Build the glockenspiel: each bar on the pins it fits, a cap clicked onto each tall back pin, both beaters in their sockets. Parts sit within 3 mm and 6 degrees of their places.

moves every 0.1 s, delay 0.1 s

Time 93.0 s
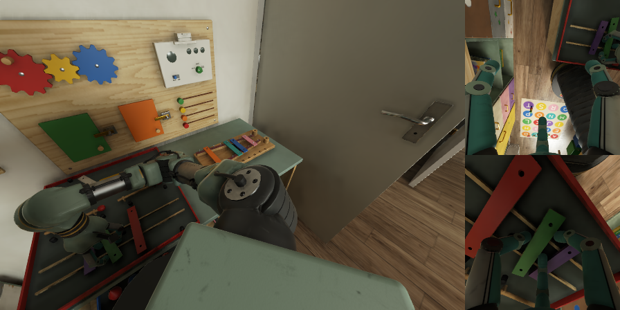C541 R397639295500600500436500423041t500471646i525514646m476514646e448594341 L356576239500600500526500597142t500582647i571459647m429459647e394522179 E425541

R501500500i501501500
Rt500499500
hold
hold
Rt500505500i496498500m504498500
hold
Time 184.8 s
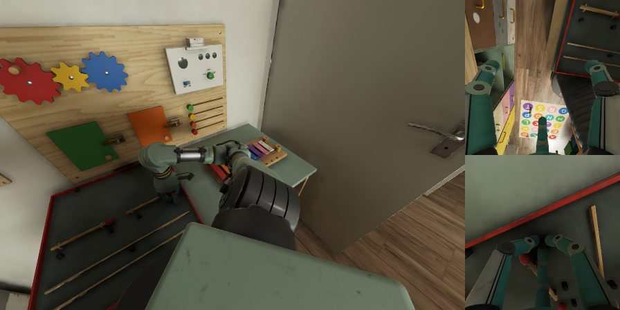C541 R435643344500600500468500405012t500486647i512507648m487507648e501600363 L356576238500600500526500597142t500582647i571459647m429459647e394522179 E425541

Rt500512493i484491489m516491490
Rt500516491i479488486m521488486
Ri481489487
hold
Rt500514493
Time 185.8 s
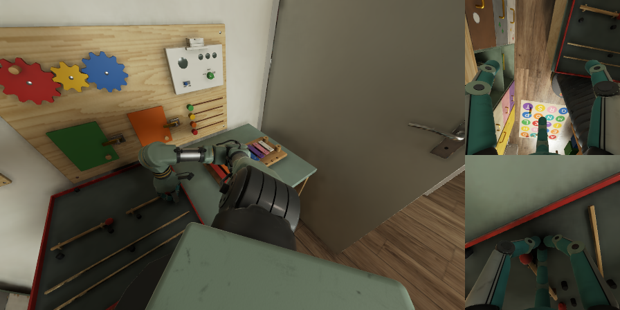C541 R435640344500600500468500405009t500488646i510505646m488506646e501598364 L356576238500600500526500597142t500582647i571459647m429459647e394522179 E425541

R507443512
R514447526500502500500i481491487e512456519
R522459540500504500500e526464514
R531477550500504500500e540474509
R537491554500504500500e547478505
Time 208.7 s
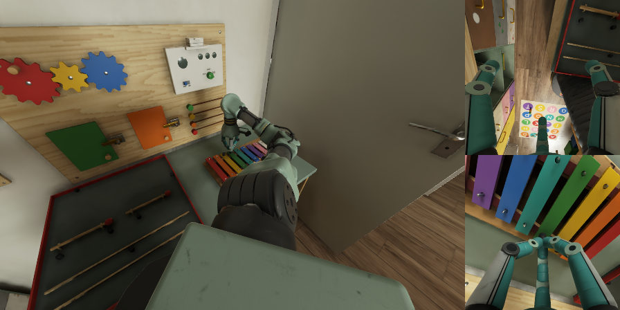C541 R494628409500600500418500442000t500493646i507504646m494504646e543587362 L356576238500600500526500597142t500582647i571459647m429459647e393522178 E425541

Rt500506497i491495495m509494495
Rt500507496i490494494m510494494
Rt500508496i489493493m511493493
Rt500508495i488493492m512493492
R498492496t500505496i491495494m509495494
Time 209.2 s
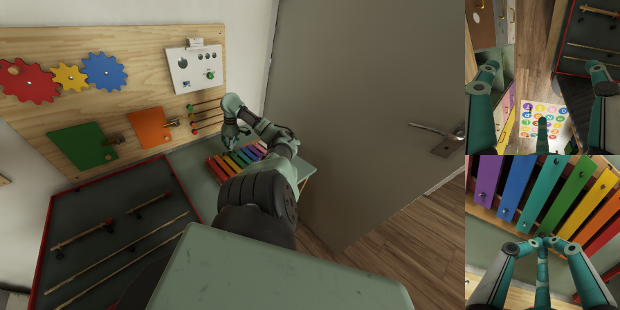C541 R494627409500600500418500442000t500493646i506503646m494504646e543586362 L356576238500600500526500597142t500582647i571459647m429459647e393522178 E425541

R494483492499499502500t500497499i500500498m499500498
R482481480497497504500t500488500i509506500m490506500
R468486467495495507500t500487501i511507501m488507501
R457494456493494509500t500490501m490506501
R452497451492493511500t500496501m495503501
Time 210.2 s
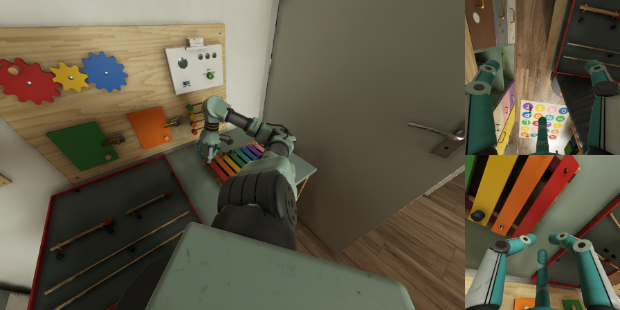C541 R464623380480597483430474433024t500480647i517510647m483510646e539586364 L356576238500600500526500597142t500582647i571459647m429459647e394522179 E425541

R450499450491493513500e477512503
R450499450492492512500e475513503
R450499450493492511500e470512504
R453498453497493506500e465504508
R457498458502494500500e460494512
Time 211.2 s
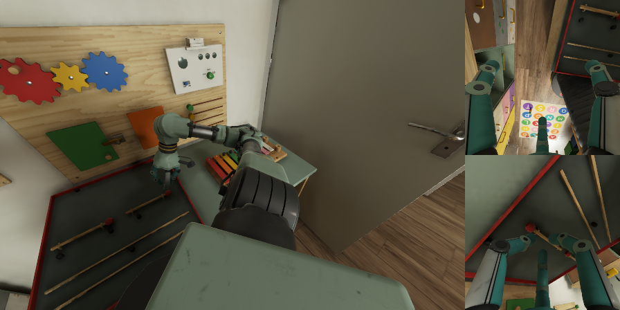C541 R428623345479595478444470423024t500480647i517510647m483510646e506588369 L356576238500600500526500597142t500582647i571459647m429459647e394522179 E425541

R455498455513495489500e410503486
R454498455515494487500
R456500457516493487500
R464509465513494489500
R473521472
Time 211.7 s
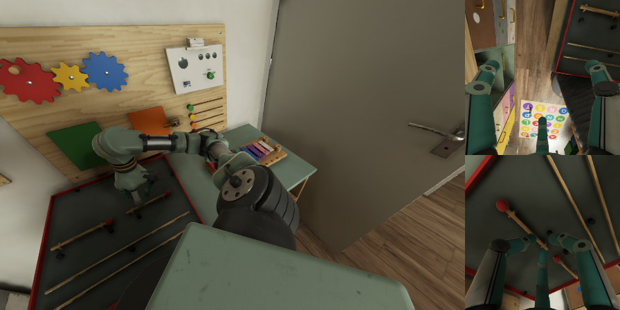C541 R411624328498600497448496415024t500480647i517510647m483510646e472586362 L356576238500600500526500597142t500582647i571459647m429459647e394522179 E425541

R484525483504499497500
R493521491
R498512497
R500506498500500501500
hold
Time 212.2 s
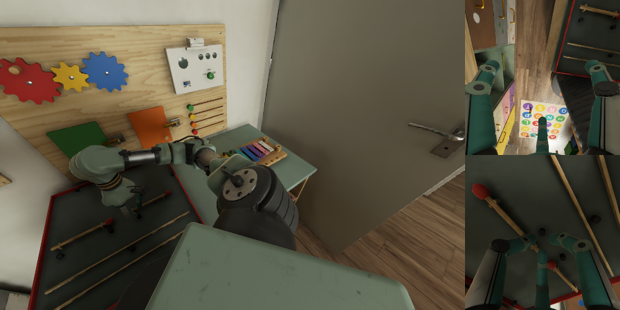C541 R407632324501600500449500414024t500480647i517510647m483510646e466591357 L356576238500600500526500597142t500582647i571459647m429459647e394522179 E425541

hold
hold
hold
R501509499e501513494
R501518499e502520490
R501526499e504526488
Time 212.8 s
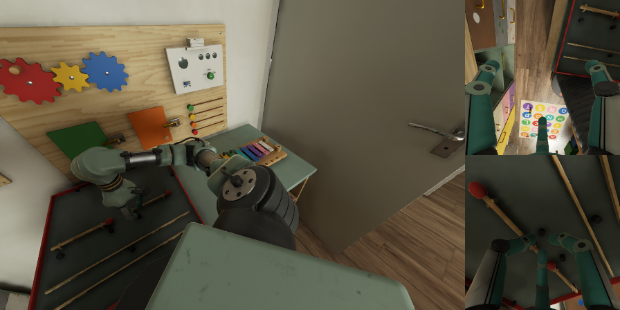C541 R407635324500600500449500414024t500480647i517510647m483510646e467594356 L356576238500600500526500597142t500582647i571459647m429459647e394522179 E425541

R500525500
R500519499
R500512499
R501505499
hold
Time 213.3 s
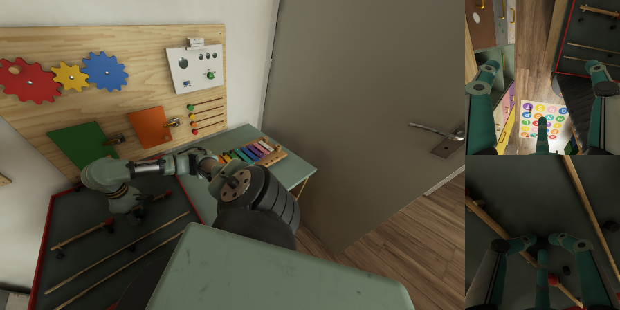C541 R407643324500600500449500414024t500480647i517510647m483510646e469600353 L356576238500600500526500597142t500582647i571459647m429459647e394522179 E425541

hold
hold
Rt500504500i496498500m503498500
Rt500505500i495497500m504498500
Rt500505500m504498500
Rt500505500i495497500m504498500
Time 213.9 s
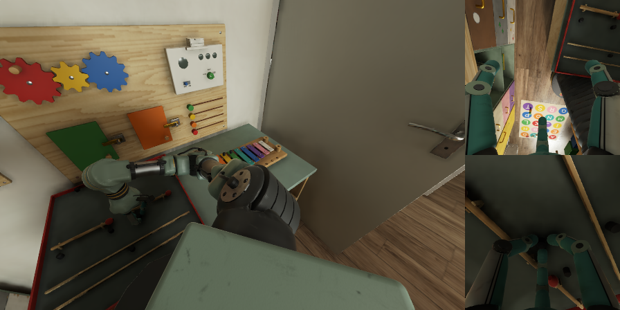C541 R407643324500600500449500414016t500484647i514508647m486508646e469600353 L356576238500600500526500597142t500582647i571459647m429459647e394522179 E425541

Rt500505500i495497500m504498500
Rt500505500i495497500m504498500
Rt500503498i495497497m504497498
Rt500509494i487492491m512493492
Rt500515491i481488486m519489487
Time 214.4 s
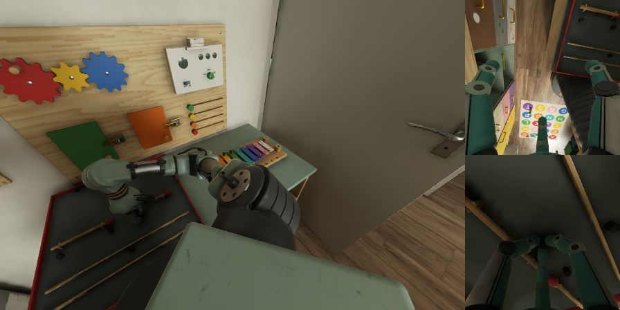C541 R407643324500600500449500414011t500487647i511506647m488507647e469600353 L356576238500600500526500597142t500582647i571459647m429459647e394522179 E425541

Rt500516491i480488486m520489487
Ri481489487
Rm519489488
hold
Rm518489488
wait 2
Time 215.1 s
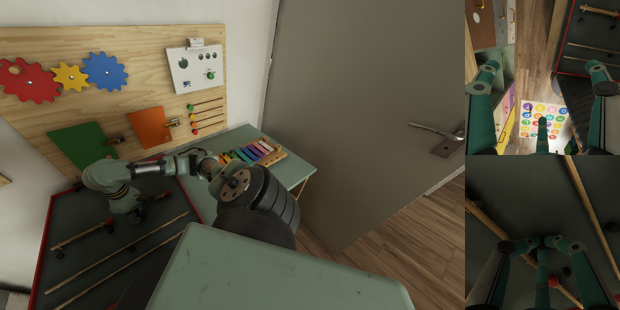C541 R407643324500600500449500414009t500487646i510506646m489506646e469600353 L356576238500600500526500597142t500582647i571459647m429459647e394522179 E425541

R501485499
R502471500
R507453506
R514445512499500501500e503459522
R523449519496500504500e524470526
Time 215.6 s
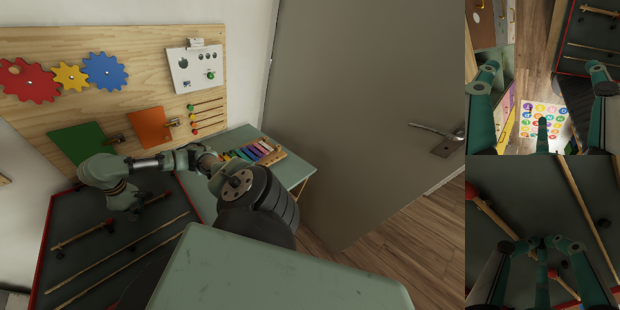C541 R408634325500600500449500414009t500487646i510506646m489506646e468591358 L356576238500600500526500597142t500582647i571459647m429459647e394522179 E425541

R531460526491500509500
R539477534488500513500
R545488539486500514500
R545495540487500513500
R542497538489500512500
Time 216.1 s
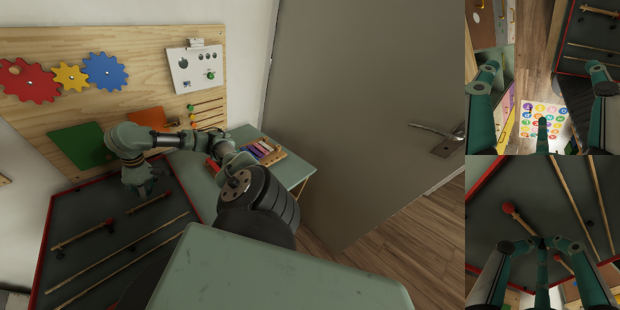C541 R421621337486598486450481416009t500487646i510506646m489506646e495588368 L356576238500600500526500597142t500582647i571459647m429459647e394522179 E425541

R538497535491500511500
R536498533492500510500i482488488e565491501
R535498532493500509500e558494497
R536499532494500508500e550504491
R541499536496500505500e547506489
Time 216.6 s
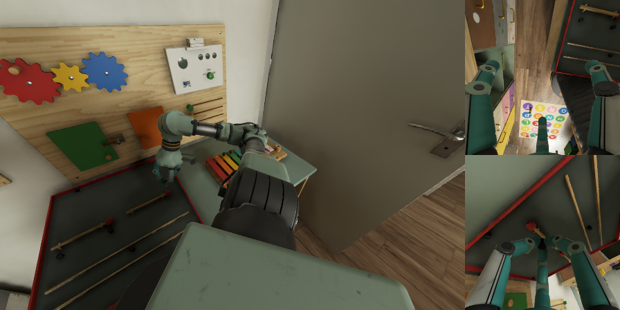C541 R435621351471592473454462419009t500487646i510506646m489506646e522585369 L356576238500600500526500597142t500582647i571459647m429459647e394522179 E425541

R547499541499500502500e541505488
R551498545503500497500e534498491
R552498546506500493500e527494494
R552497546508500491500
R552498546509500490500
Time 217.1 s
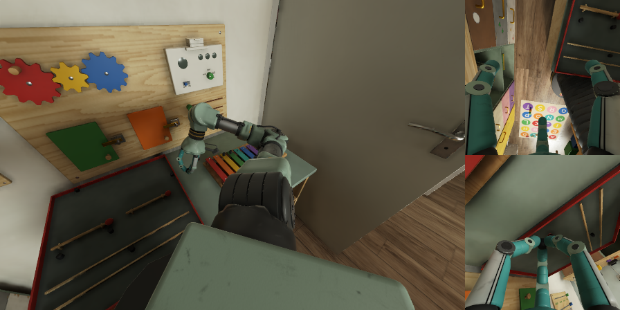C541 R454621369471592474454463419009t500487646i510506646m489506646e537586365 L356576238500600500526500597142t500582647i571459647m429459647e394522178 E425541

R553498546509500490500
R553498546509500490500
R553498547509500490500
R552498547509500490500
R552498547509500490500
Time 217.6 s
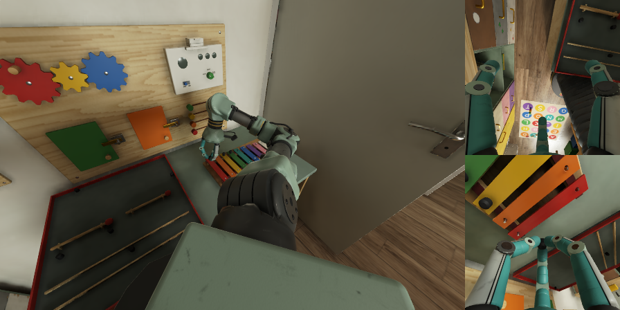C541 R476621388484598485451479416009t500487646i510506646m489506646e544583363 L356576238500600500526500597142t500582647i571459647m429459647e394522179 E425541

R552498546509500490500e504500498
R552499546509500490500e503499499
R551500545509500490500e502499499
R543508538507500492500e500502499
R532517528505500495500
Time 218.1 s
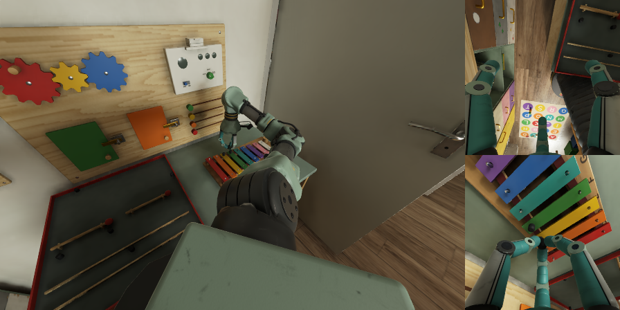C541 R497621408497600497449495414009t500487646i510506646m489506646e546583362 L356576238500600500526500597142t500582647i571459647m429459647e393522178 E425541

R519520515
R509517507
R503509501
R501504499
hold
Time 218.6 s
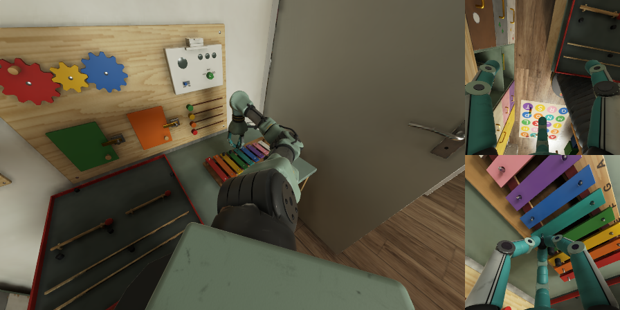C541 R503628414500600500449500414009t500487646i510506646m489506646e545587360 L356576238500600500526500597142t500582647i571459647m429459647e393522178 E425541

hold
hold
R501500499
R501502499
R501504499
R501505498
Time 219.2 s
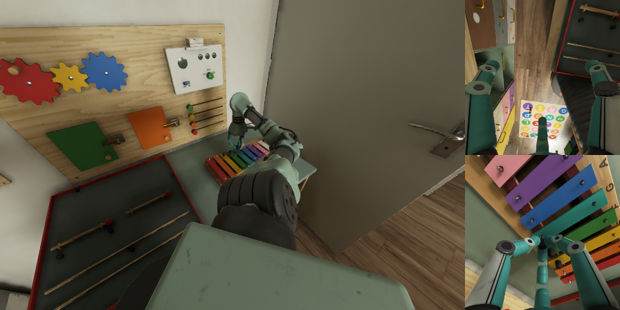C541 R503629414500600500449500414009t500487646i510506646m489506646e545588360 L356576238500600500526500597142t500582647i571459647m429459647e393522178 E425541

R501506498
R501506498
R500506499
R501505499
hold
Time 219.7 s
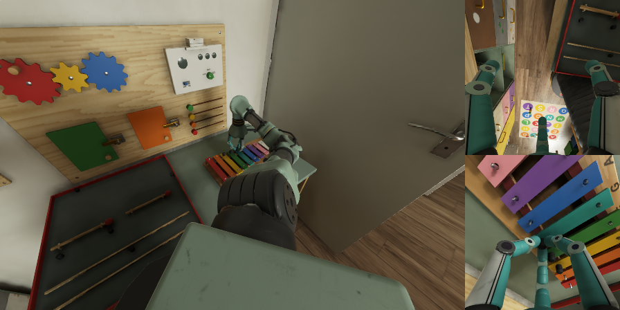C541 R503633414500600500449500414009t500487646i510506646m489506646e545590359 L356576238500600500526500597142t500582647i571459647m429459647e393522178 E425541

R501501499
hold
hold
Ri483489488
Rt500507496i492494495m509495495
Rt500499500i500500501m500500501
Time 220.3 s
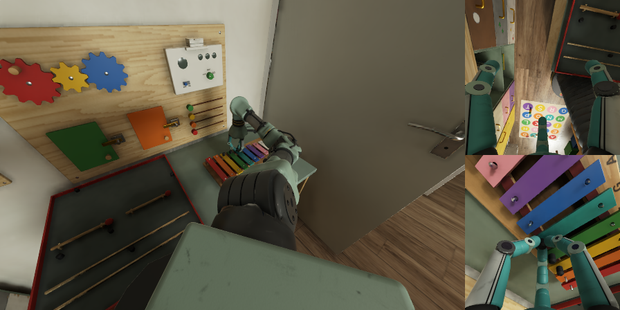C541 R504633414500600500449500414009t500487646i510506646m489506646e545591359 L356576238500600500526500597142t500582647i571459647m429459647e393522179 E425541

Rt500498500i501501500m499501500
Rt500497500i502501500m497501500
Rt500497500i503502499m497502499
Rt500495500i505503500m496502500
Rt500497500i505503500m496502500
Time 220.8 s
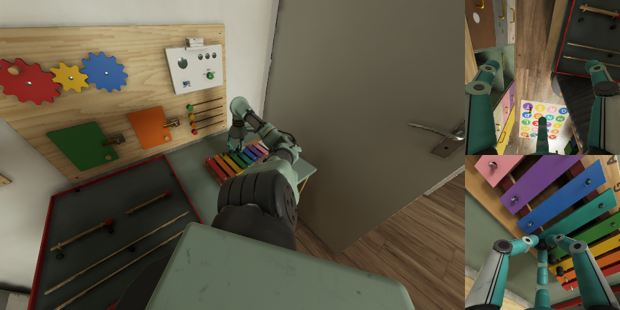C541 R504633414500600500449500414018t500483646i514508646m485508646e545591359 L356576238500600500526500597142t500582647i571459647m429459647e393522178 E425541

Rt500498500m498501500
Rm499501500
hold
R500493498
R500486498t500499500
R500484498
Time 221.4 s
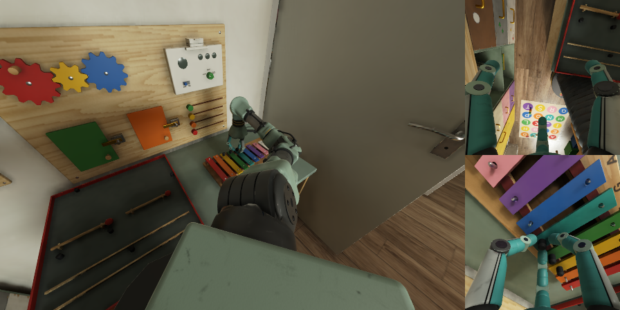C541 R504633414500600500449500414024t500481646i518510647m483510646e545590359 L356576238500600500526500597142t500582647i571459647m429459647e393522178 E425541

R500488499
hold
hold
hold
R501496499t500504500i496498500m503498500
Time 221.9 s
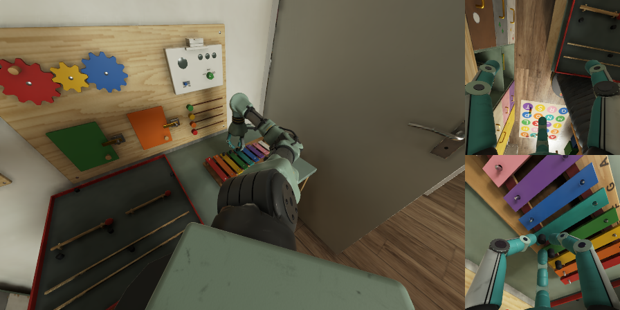C541 R503629414500600500449500414024t500480646i518510647m483510646e545588360 L356576238500600500526500597142t500582647i571459647m429459647e393522178 E425541

R501494498
R501493498t500504500i496498500
Rt500504500i495497500m503498500
Rt500504500m503498500
R500499499t500504501i495497500m503498501
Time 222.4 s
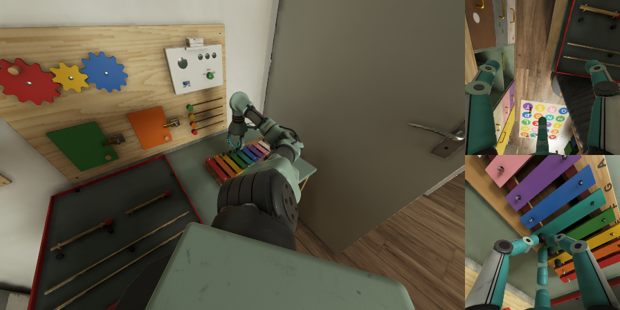C541 R503628414500600500449500414013t500486646i512507647m487507646e546587360 L356576238500600500526500597142t500582647i571459647m429459647e393522178 E425541

R501503499t500504500i495497499m504498500
R500507499t500505500i495497500m504498500
R501511499t500505500i495497500m505497500
R501512499t500505500i496498500m504498500
R501513499t500499500i500500499m502499500
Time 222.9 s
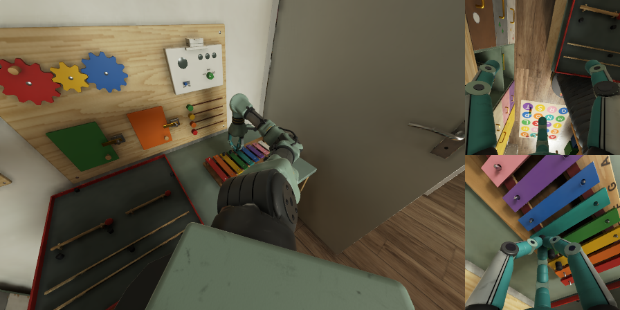C541 R503630414500600500449500414002t500492647i507505647m492505647e545589360 L356576238500600500526500597142t500582647i571459647m429459647e393522179 E425541

R501516498t500505497i492495495m507496496
R501517499m507496495
R501514499
R501508499
R501501499e500501500
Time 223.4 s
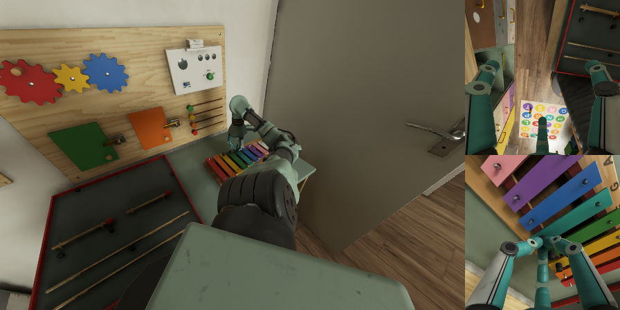C541 R503631415500600501449501414002t500492646i508505646m492505646e544590361 L356576239500600500526500597142t500582647i571459647m429459647e393522180 E425541

R501493499e501497501
R501487498
R501487498
hold
Rt500504498i492495495
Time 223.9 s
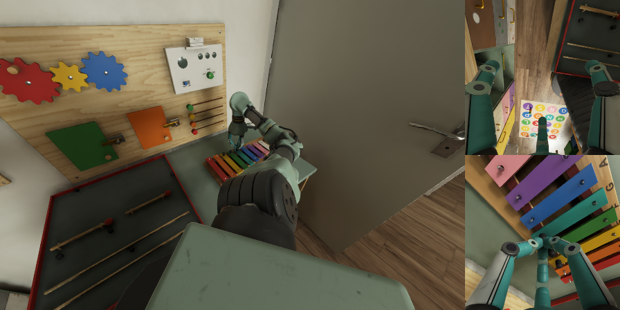C541 R503628414500600500449500414000t500493646i506504646m493504645e545587360 L356576238500600500526500597142t500582647i571459647m429459647e394522178 E425541

Rt500505497i491494494m507496496
Rt500506497i490494494m508495496
Rt500507496i489493493m509495494
R500498499t500508496i488493492m510494494
R500495498t500507496
R497487495500500501500t500501498i495497496m503498497
R490481488498500502500t500492500i506503499m494503500
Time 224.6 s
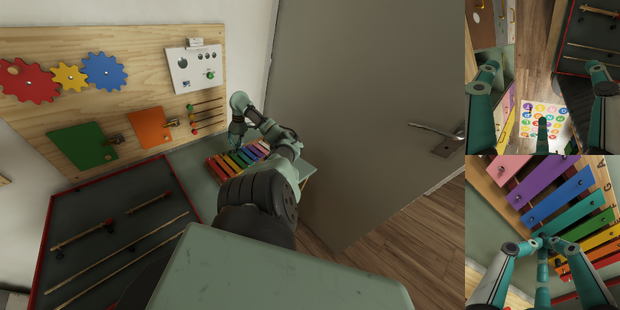C541 R503627414500600500449500414000t500493645i506504646m494503645e546586360 L356576238500600500526500597142t500582647i571459647m429459647e393522178 E425541

R475482476495499505500t500487501i512507500m489507501
R462489464493499508500i511507501m490507502
R452495456491499510500i508505502m493505502
R450498453490499511500
R448499453490499512500
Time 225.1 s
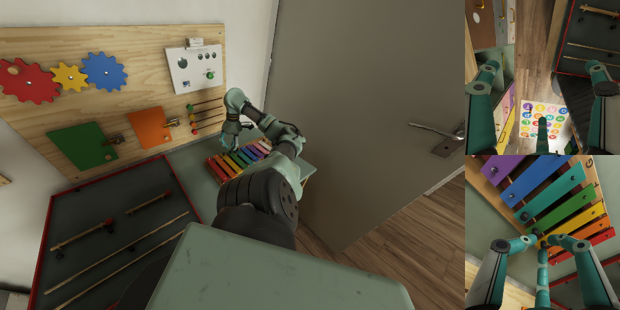C541 R490623402491599492450489414023t500480646i517510646m483510646e546583362 L356576238500600500526500597142t500582647i571459647m429459647e393522179 E425541

R449499453490498512500e488508503
R448499453490498512500e486510503
R449498453490498512500e485510503
R448498453490499512500e483509504
R449498453490499512500e482511503
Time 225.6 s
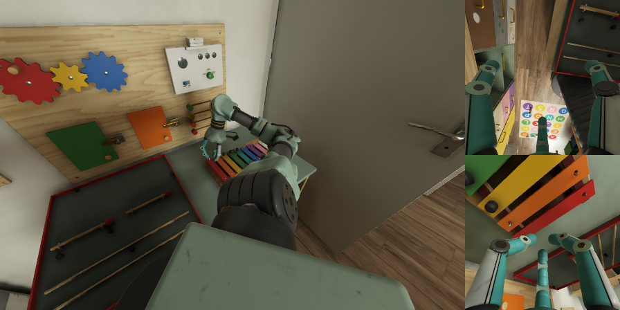C541 R469623383476595478456469416024t500480646i517510647m483510647e542586363 L356576238500600500526500597142t500582647i571459647m429459647e394522179 E425541

R449499453490499512500e479513503
R449499453490499512500e477515502
R448499453490499512500e475518501
R449499454492499510500e471516502
R450498455497499504500e465504509
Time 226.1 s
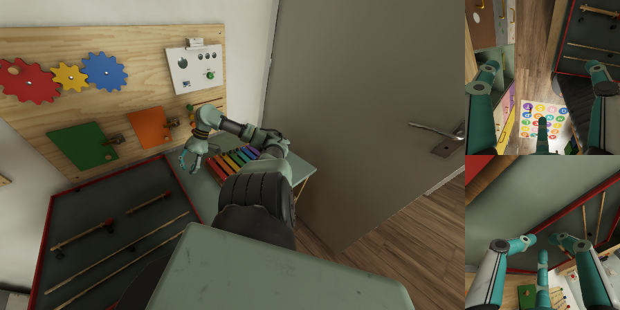C541 R447623363462586465463451421024t500480646i517510647m483510647e533592364 L356576238500600500526500597142t500582647i571459647m429459647e394522179 E425541

R453498457503499498500e457490515
R456498460507499493500e449487516
R458498462509499491500e440495511
R458498462510499491500e432504504
R456497460510499491500e423509497
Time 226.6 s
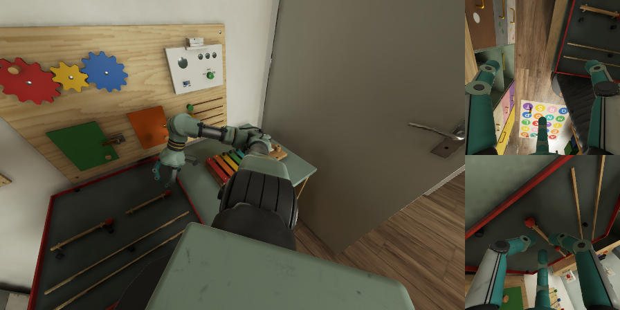C541 R428623347468589468462457418024t500480646i517510647m483510647e512589368 L356576238500600500526500597142t500582647i571459647m429459647e394522179 E425541

R453497458511499490500e416508491
R450497455512499489500e408504484
R447497453513499488500
R446496451513499488500
R446497451513499488500
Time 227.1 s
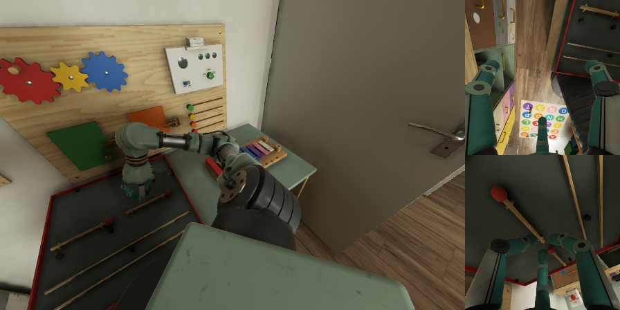C541 R409623329483597483458477412024t500480646i517510647m483510647e476590362 L356576238500600500526500597142t500582647i571459647m429459647e394522179 E425541

R449499454513499487500
R454503458513499487500
R465513467510499491500e444497458
R475523476
R487525486
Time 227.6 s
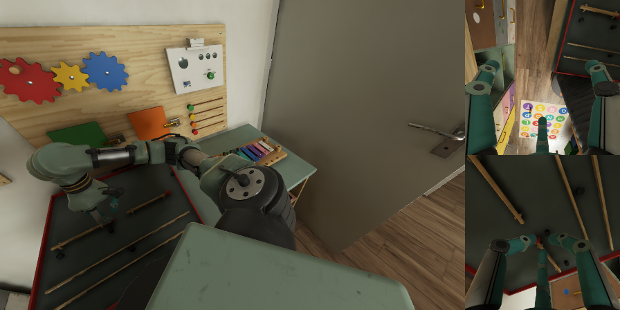C541 R390625313500600499458499409024t500480646i517510647m483510647e449585347 L356576239500600500526500597142t500582647i571459647m429459647e394522179 E425541

R494520494
R499511498
hold
hold
hold
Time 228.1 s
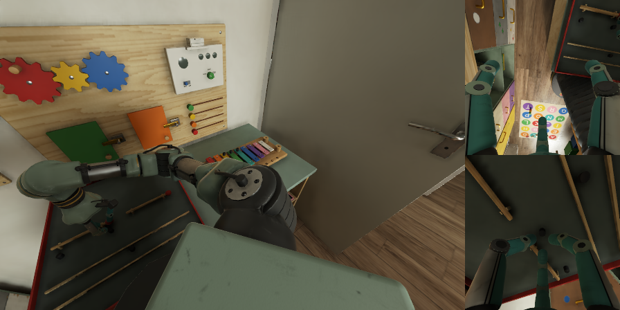C541 R388632311500600500458500409024t500480646i517510647m483510647e448590344 L356576238500600500526500597142t500582647i571459647m429459647e394522179 E425541

R503508499
R504518500
R505526500
R503525500
R502519500e503518491
